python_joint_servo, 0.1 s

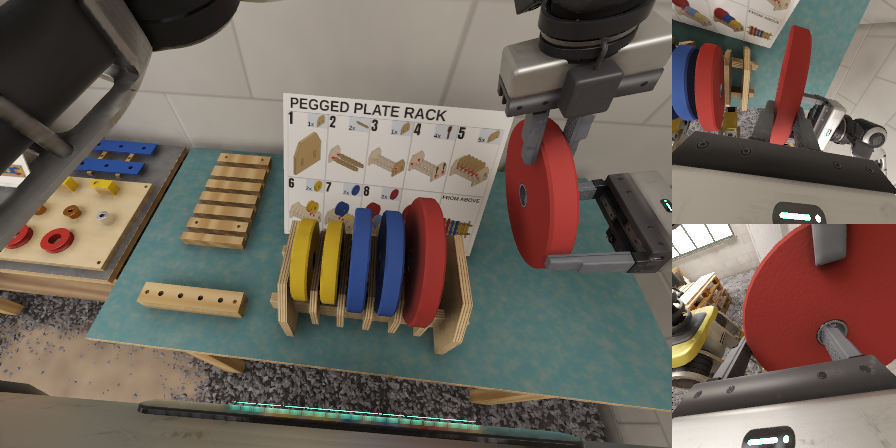R joints 22 89 -48 109 161 -61 -105, 331 -244 279, 4 95 -31, 100 -5 -4, 89. L joints 102 -15 -90 66 106 -74 78, 388 -221 354, -2 -31 -95, -3 -95 31, 26. Torso joints 467. Base. Head 4 56. Camera 112 4 588, 56 4 -83, 7 -100 0
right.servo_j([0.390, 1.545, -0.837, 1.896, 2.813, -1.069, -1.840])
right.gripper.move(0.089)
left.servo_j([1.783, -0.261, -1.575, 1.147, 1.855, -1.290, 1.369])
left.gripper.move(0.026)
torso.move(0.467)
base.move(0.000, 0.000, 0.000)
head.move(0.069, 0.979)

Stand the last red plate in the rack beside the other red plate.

right.servo_j([0.386, 1.558, -0.836, 1.906, 2.835, -1.058, -1.883])
right.gripper.move(0.079)
left.servo_j([1.785, -0.259, -1.575, 1.154, 1.855, -1.290, 1.376])
left.gripper.move(0.000)
head.move(0.069, 0.977)
